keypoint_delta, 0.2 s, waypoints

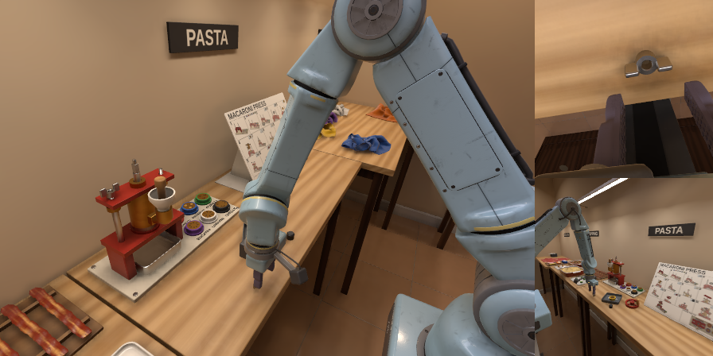R 17 483 422, 0 100 0, 48 0 88, 46. Base. Camera 528, 3 48 87, 100 -7 0

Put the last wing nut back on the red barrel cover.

R496502503501500499499500500 B500500500
